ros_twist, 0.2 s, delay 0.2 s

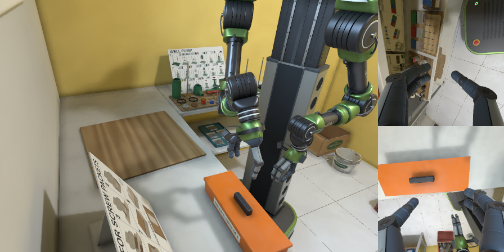R 478 149 978, -1 0 -100, -37 -93 0, 88, tips 0 -53 145, 12 52 146, -12 52 146. L 218 184 779, 44 -12 -89, -86 22 -46, 40, tips 0 29 145, 12 -28 147, -12 -28 147. Base. Camera 1026 439 1450, -62 -60 -51, -71 70 4

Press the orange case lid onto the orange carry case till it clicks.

finished: true
